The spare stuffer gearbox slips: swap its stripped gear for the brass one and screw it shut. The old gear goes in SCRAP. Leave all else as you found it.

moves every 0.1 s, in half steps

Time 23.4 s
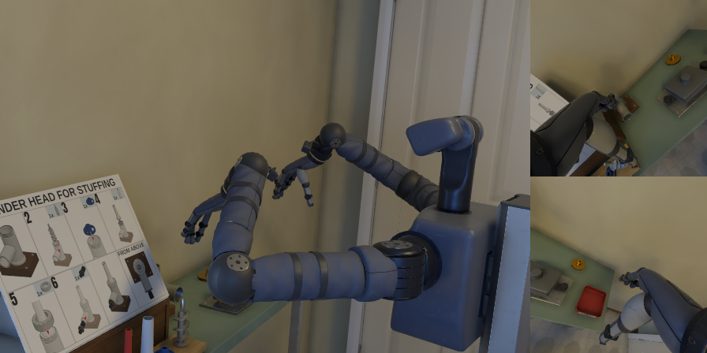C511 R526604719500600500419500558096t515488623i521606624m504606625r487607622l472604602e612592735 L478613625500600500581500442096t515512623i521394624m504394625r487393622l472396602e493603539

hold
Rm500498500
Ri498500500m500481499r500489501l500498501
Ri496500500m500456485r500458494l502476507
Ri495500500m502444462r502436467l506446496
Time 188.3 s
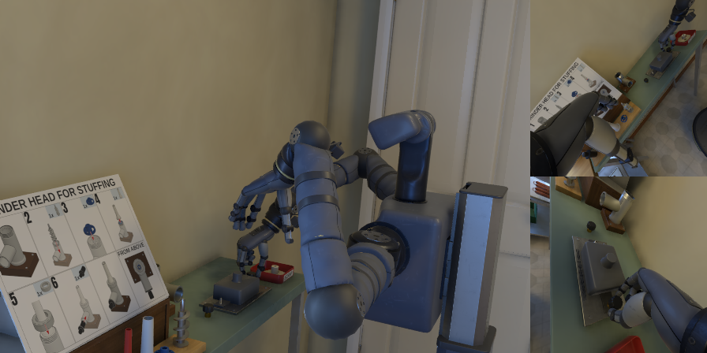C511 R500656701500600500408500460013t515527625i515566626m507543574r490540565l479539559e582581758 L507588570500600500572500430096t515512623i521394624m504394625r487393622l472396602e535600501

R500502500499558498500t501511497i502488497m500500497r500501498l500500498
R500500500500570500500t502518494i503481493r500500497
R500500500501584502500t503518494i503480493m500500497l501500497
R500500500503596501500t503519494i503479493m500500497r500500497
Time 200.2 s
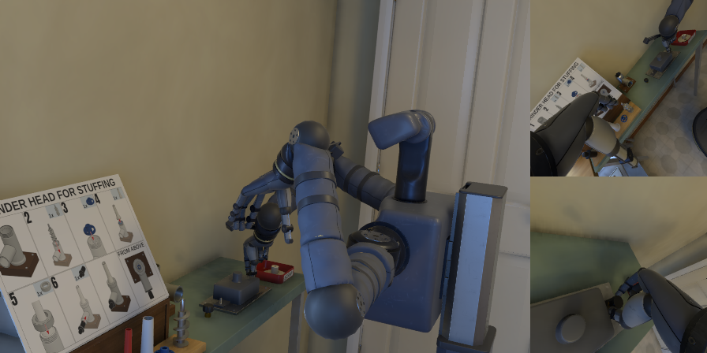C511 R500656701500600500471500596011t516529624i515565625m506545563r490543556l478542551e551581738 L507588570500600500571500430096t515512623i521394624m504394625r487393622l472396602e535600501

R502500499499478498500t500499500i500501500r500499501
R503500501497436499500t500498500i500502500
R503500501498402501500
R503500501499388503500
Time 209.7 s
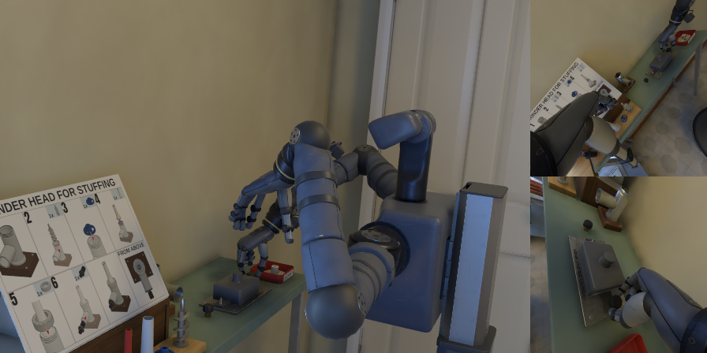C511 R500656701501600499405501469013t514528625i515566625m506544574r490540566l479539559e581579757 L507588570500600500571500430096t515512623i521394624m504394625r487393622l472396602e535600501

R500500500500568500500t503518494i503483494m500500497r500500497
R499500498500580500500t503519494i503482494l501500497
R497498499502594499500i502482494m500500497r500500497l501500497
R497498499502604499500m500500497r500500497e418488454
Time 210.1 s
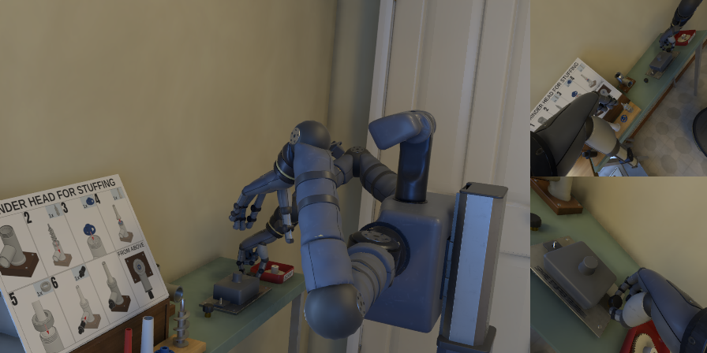C511 R500657701501600499404501527010t514530624i516565625m507544571r490540563l479539556e573580753 L507588570500600500572500430096t515512623i521394624m504394625r487393622l472396602e535600502

R497498499502610499500m500500497l500500498
R498498501502612499500m500500497r500500497l500500498
R500498500504614499500i503484495
R500498500504584499500t501509498i501492498m500500499r500500499
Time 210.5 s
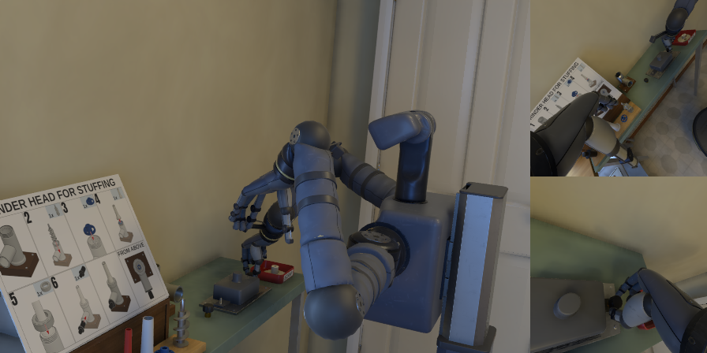C511 R500657701500600498454501589011t514529624i515565624m507544567r490540559l479540554e555580741 L507588570500600500572500430096t515512623i521394624m504394625r487393622l472396602e535600502

Rt499500500i500501500m500500502r500500502l500500501
R500498500500480500500t501498500i500501500m500500502r500500502e511490507
R500498500500428500500i500501500
R501500502500396500500t501499500
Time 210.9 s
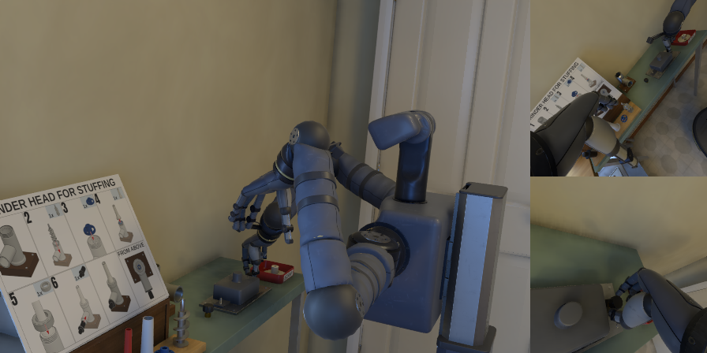C511 R500656701500600499447501585014t514527624i515567625m507544569r490540561l479540555e556579742 L507588570500600500571500430096t515512623i521394624m504394625r487393622l472396602e535600502

R503500501500386500500
R503500501500388500500e591506560
R503500501498392501500i500499500
R502500499498402501500e567496530
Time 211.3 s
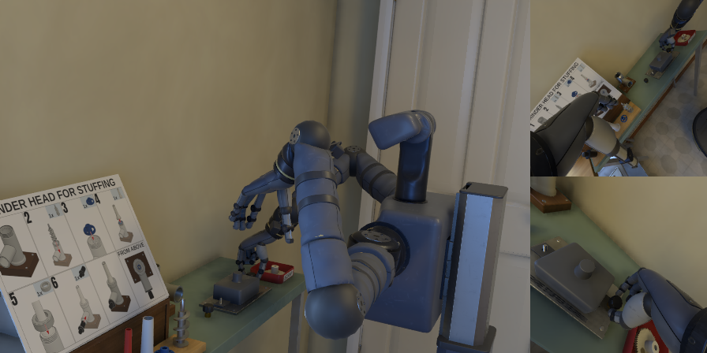C511 R500657701501600500402501520015t515526624i515567625m507544569r490540561l479540555e574580754 L507588570500600500571500430096t515512623i521394624m504394625r487393622l472396602e535600501

R500500500498420501500i500498500
R500498500498434501500e526486505
R500500500498440501500t501502500i500501500m499500506r500500504l500499504
R498498501499458503500t501505499i501497499m500500505r500500505l500500505
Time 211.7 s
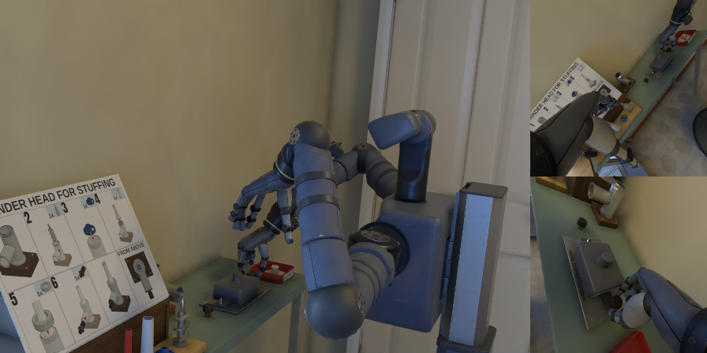C511 R500657701501600500406501467014t515526624i515567625m507544570r490540562l479539555e580577756 L507588570500600500571500430096t515512623i521394624m504394625r487393622l472396602e535600501

Rt501512497i501490497m500500502r500501502l500500502
R502500499500516500500t501515496i502487497m500500497r500500497l501501498e501510504
R501500497499546498500t500510497i501491498r500500497e496526506
R500500500500562500500t501507498i501493498m500500497r500500497l501501498
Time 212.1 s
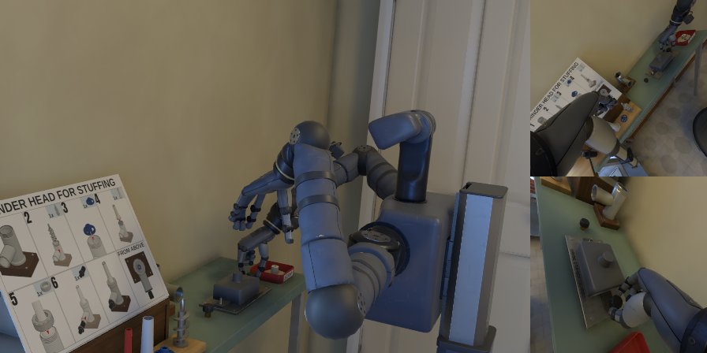C511 R500657701501600500405501469011t514529624i515565625m506544571r491540563l479540557e581580757 L507588570500600500571500430096t515512623i521394624m504394625r487393622l472396602e535600501

R498500501500570500500t502510498i501491498m500500497r500500497l500500498
R500500500502584499500t503512497i502489497m500500497l500500498
R500498500502598499500t502511498i501491498m500500497r500500497l500500498
R497500499502606499500t502512497i501488497m500500497l500501498
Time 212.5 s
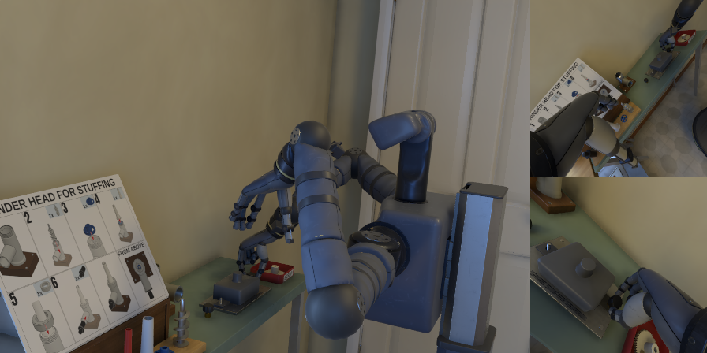C511 R500657701501600499406501534011t515529624i516565625m506544567r491540559l479540554e571581753 L507588570500600500572500430096t515512623i521394624m504394625r487393622l472396602e535600501

R497500499502612499500t502514496i501487496m500500497r499501498l500501498e406490437
R500500500502614499500t503517495i502485496m500500497l500501498
R500498500502606499500t503514496i502488496m500500499r500501499
R500498500501566497500t501505499i500496499m500500501r501500500l500500501
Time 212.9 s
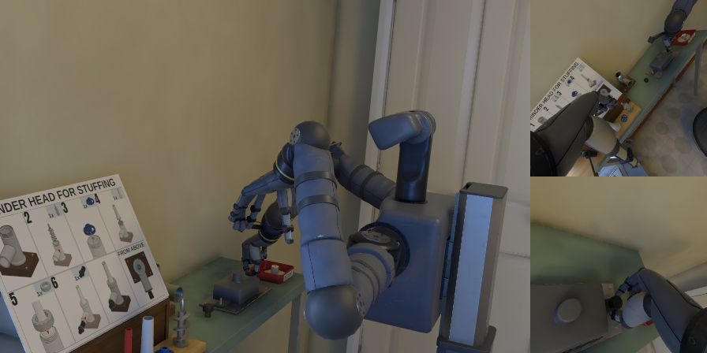C511 R500656701499600499460501591011t512529624i516565625m507544564r490541557l478541552e554581741 L507588570500600500572500430096t515512623i521394624m504394625r487393622l472396602e535600502

R500500500501516497500t501499500i499501500r501499501
R503498501500456500500t502497500i499502500r500499501
R503500501500412500500t503498500i500502500
R503500501500392500500e578494558
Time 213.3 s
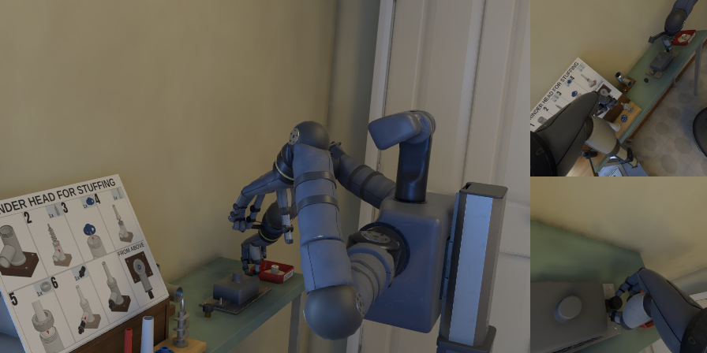C511 R500656701500600499440501580015t513526624i515567625m507544565r491540558l478541553e558581744 L507588570500600500571500430096t515512623i521394624m504394625r487393622l472396602e535600502

R503500501500388500500
R502498499498390501500i500499500
R502500499498394501500t500499500m500500502r500500501l500499501e583508544
R500500500498408501500i499500500m500500504r500500502l501499502e560490524
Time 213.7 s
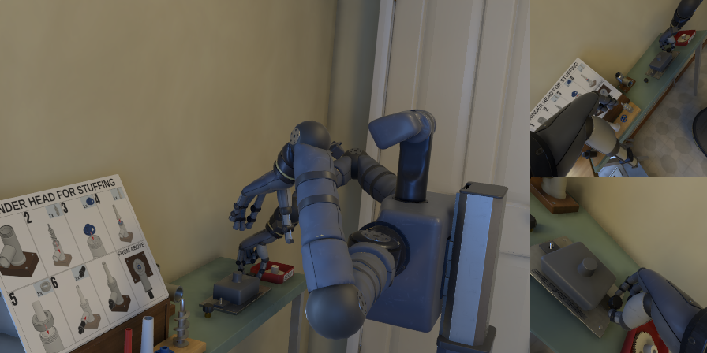C511 R500657701501600500401501513015t514526624i516567625m507544565r491540558l478541553e576582755 L507588570500600500571500430096t515512623i521394624m504394625r487393622l472396602e535600501

R500500500498422501500
R500500500498432501500m500500502r500500502
R498498501498446501500t501505500i500496500m500500506r499500506l500499505e515494505
R499498503497472503500i500496500
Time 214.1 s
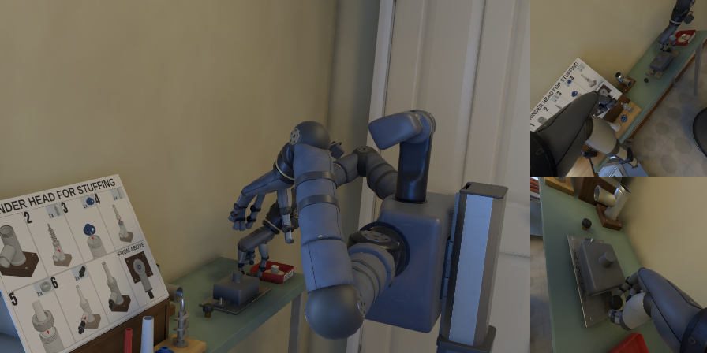C511 R500656701501600500407501463015t514526624i515567625m507543570r490540562l479540556e581580757 L507588570500600500572500430096t515512623i521394624m504394625r487393622l472396602e535600501

R500500500498502501500i500499500
R502502499500536500500t501505499i501496499e496504500
R499500498502558499500t501512497i502487497m500500497r500501498l500500498
R500500500500568500500t502518494i503480494r500500497l501500497
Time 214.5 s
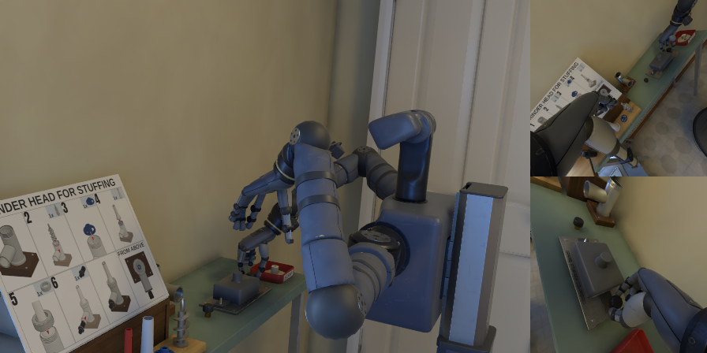C511 R500657701501600500402501482011t514529624i515566625m507543573r490540565l479539559e580580757 L507588570500600500571500430096t515512623i521394624m504394625r487393622l472396602e535600501

R498500501500580500500m500500497
R498500501502596499500t505519494i503481493m500500497r500500497l501501497
R499498503502606499500m500500497r500500497e418486454
R501498502502612499500t509520494i502482494m500500497l500500498
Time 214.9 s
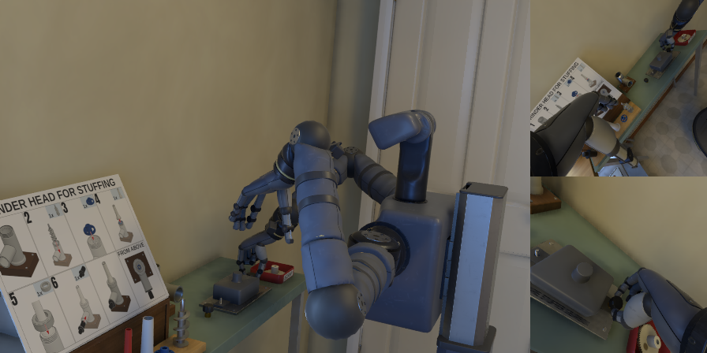C511 R500657701500600499412501547010t509529623i517563625m507544569r490540561l479540555e568580751 L507588570500600500572500430096t515512623i521394624m504394625r487393622l472396602e535600501

R501498502502614499500i501483494m500500497r500501497l500500498
R503498503502614499500t513520494m500500497l500500498
R505498502502582499500
R507498502501536497500t518520494m500500497r500501498l500501498
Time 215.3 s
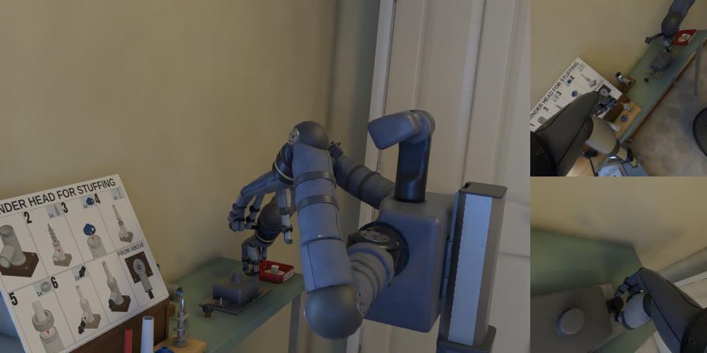C511 R499657701499600499466500594009t507529623i517562625m507544565r490541559l479540553e552581739 L507588570500600500572500430096t515512623i521394624m504394625r487393622l472396602e535600501

R510498503501510497500
hold
Rt514518495i501485495m500501499r500501499l500501499
R508498503t506508498i500493498m500501500
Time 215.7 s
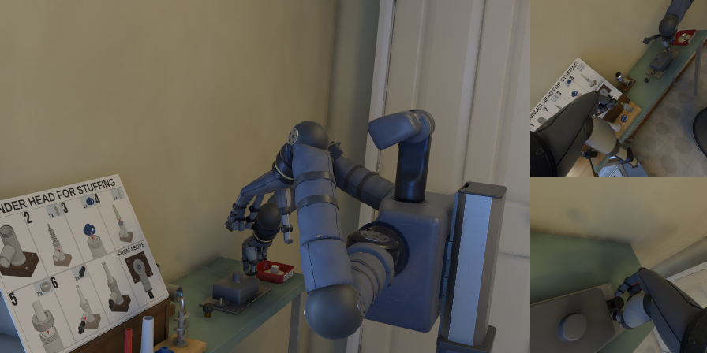C511 R499657701500600500470500595010t510529623i518563625m507544563r490542557l478541551e551581738 L507588570500600500572500430096t515512623i521394624m504394625r487393622l472396602e535600501

R508496503t499500500i499500500m500500501r500500501l500500501
Rt498498500i499502500r500499501l500499501
R508494503t499497500i500503500e504490500
R505490502t499497500i500503500
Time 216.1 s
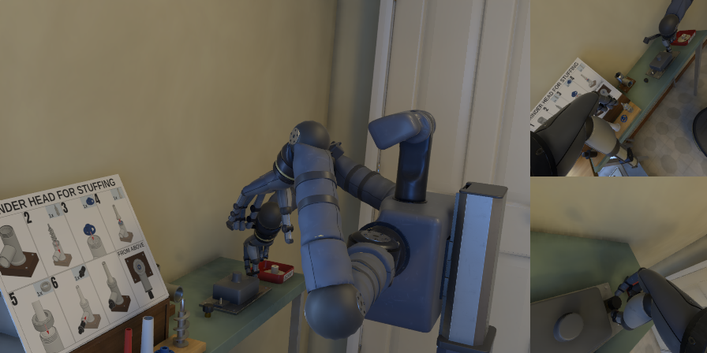C511 R500656701500600500470500596013t509527624i517566625m507544564r490541558l478541552e551580738 L507588570500600500571500430096t515512623i521394624m504394625r487393622l472396602e535600501

R500486500t502494500i500505500m500499503r500500502l501500502
R498480501500492500500t504495500i498506500m500500506r500498503l500500503
R498472501500480500500t504497500i498503500m500500506r500499506l501499503
R496460491498472501500t503499500i498501500m499500506l500500502
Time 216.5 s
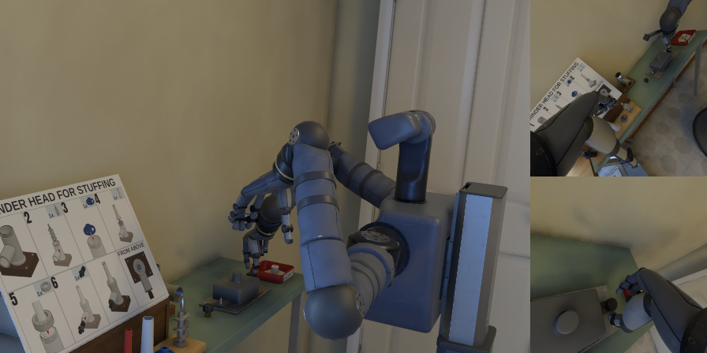C511 R500651701500600500462500592021t513522624i516572625m507543570r490540562l478540555e554578739 L507588570500600500571500430096t515512623i521394624m504394625r487393622l472396602e535600501

R491452476498472501500t502500501i499500500m499500504l500500502
R480456452500472500500m500500503r500500502l500500502
R466468427500472500500r500500502
R459482413500472500500t501500500l500500502
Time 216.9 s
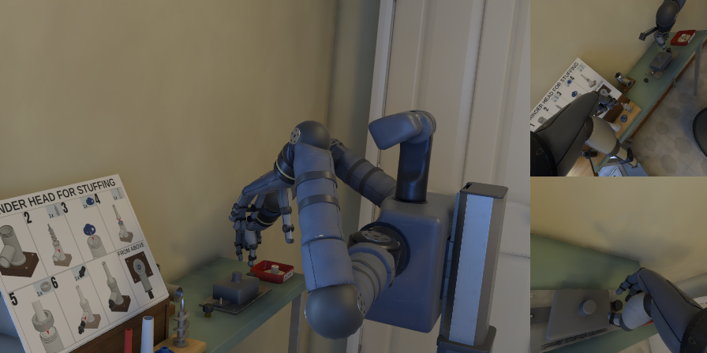C511 R494642689500600499443501582022t514522625i515572625m506543573r490540565l478540557e552573736 L507588570500600500572500430096t515512623i521394624m504394625r487393622l472396602e535600501

R458492407500472500500
R460502406500472500500l501500501
R461508408500472500500l501499501
R459512409498470501500
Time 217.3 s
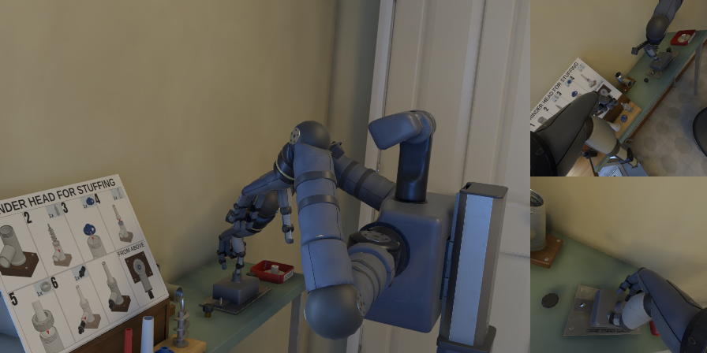C511 R486643669501600500427501569022t515521624i515572625m507543574r490540566l479539559e542574722 L507588570500600500572500430096t515512623i521394624m504394625r487393622l472396602e535600501

R460518410499470503500
R462522416499472503500
R466526421498472501500
R472526438498472501500
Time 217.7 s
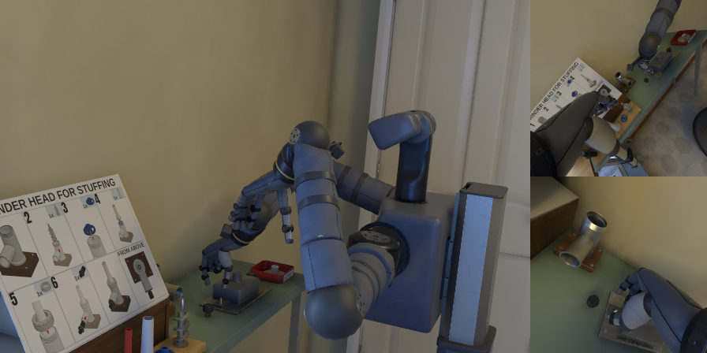C511 R478648651501600500414501551022t515521624i515572625m507543574r490540566l479539559e534578710 L507588570500600500572500430096t515512623i521394624m504394625r487393622l472396602e535600502

R480524458499472503500e485536489
R490516480499480503500e491534504
R498506494
hold
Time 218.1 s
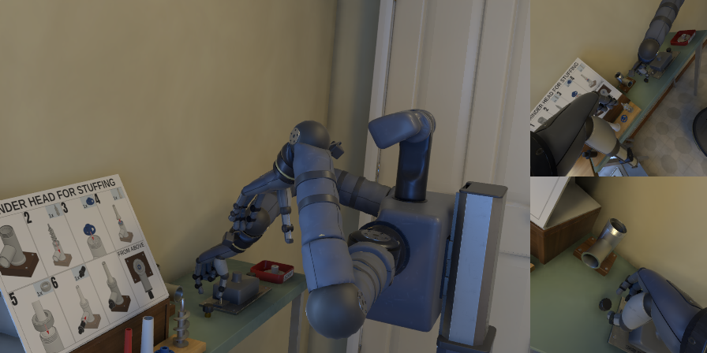C511 R476651647500600499409500541022t515521624i515572625m507543574r490540566l479539559e532584709 L507588570500600500571500430096t515512623i521394624m504394625r487393622l472396602e536599501

R500500500500500500500
R500500500
hold
R499514498e495520498
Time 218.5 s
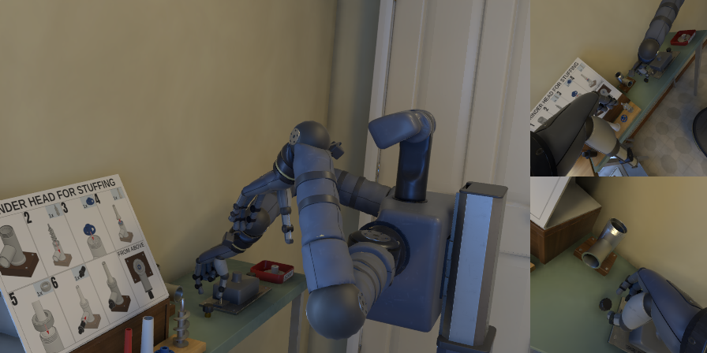C511 R476651647500600499409500541022t515521624i515572625m507543574r490540566l479539559e532584709 L507588570500600500571500430096t515512623i521394624m504394625r487393622l472396602e536599501

R497532493e490542495
R497538493e490548495
R499532496t500502500i500499500e493540498
R500524500501502502500t500505500i500496500e496532500
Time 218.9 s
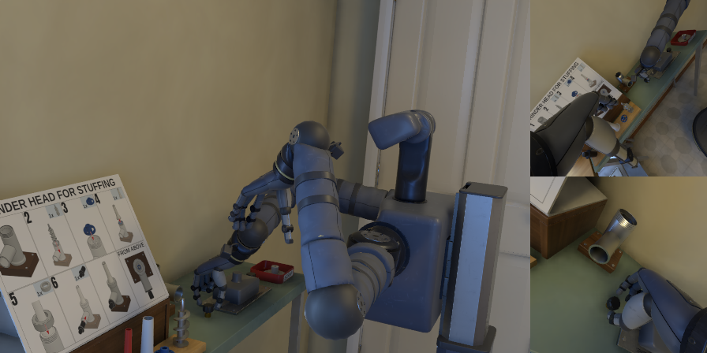C511 R475658645501600499409501541021t515522624i515572625m507543574r490540566l479539559e530592708 L507588570500600500572500430096t515512623i521394624m504394625r487393622l472396602e535600501

R501516502t500505500e498526501
R500510500500500500500t500505500i500495500e498520501 Le498502501
Rt500504500i500495500
Rt500504500i500495500
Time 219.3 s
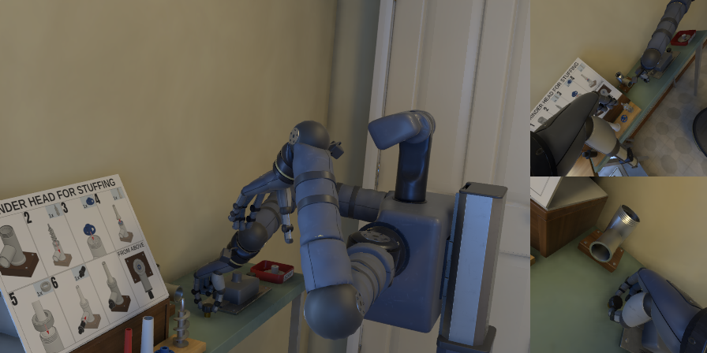C511 R475660646500600500409500542013t515527625i515567626m507543574r490540566l479539559e530596709 L507588570500600500571500430096t515512623i521394624m504394625r487393622l472396602e535600501

Rt500504499i500496499
Rt501512497i502489497m500500498r500501498l500500498
Rt502519494i503482494m500500497r500500497
Rt502519494i503482494m500500497l501500497
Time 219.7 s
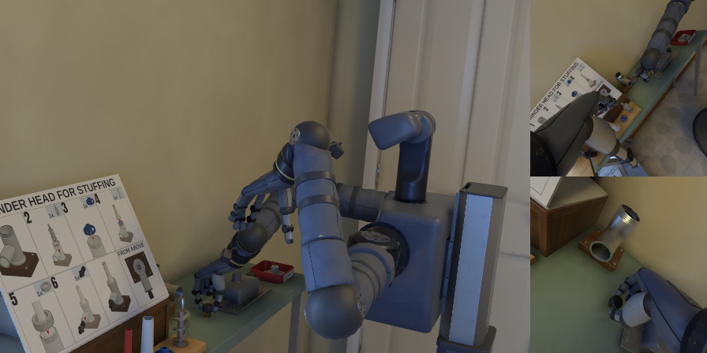C511 R475660646500600500409500542010t515530624i516565625m507543571r490540564l479539558e530596709 L507588570500600500572500430096t515512623i521394624m504394625r487393622l472396602e535600501

Rt502519494i503481494m500500497r500500497
Rm500500497r500500497l501501498
Rm500500497l501500498
Rt502519494m500500497r500500497l500500498
